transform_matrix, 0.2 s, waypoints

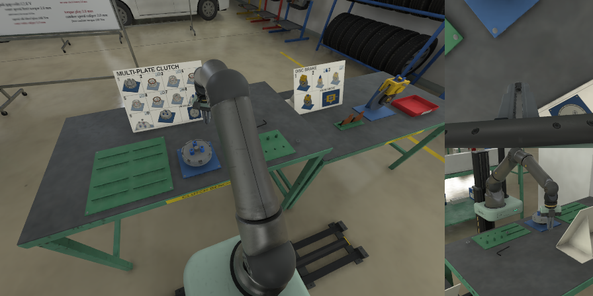R 668 -28 69, 0 0 -100, 54 84 0, 8. Base. Camera 6 124 625, 62 -22 -75, -34 -94 0
matrix: -0.842 0.539 0.001 0.668 0.539 0.842 0.000 -0.028 -0.001 0.000 -1.000 0.069; gripper: 0.008
base: 0.000 0.000 0.000

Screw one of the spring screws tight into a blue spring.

matrix: -0.895 0.447 -0.004 0.597 0.447 0.895 0.003 0.020 0.005 0.001 -1.000 0.107; gripper: 0.000
base: 0.000 0.001 0.000
